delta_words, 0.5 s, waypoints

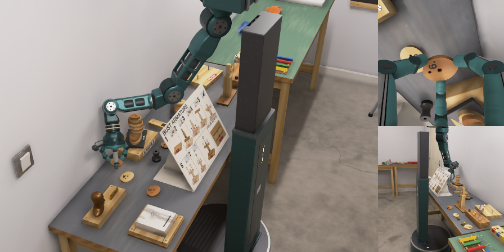R -309 1342 1604, -2 100 1, -21 -2 98, 46, tips 0 -32 152, 27 15 151, -27 16 151. Base. Camera 1409, 0 58 81, 100 0 0

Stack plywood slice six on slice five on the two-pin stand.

R left 14 up 53 near 74 ccw 30 tipleft 11 close 15t500509497i489493496m512493496 B500500500
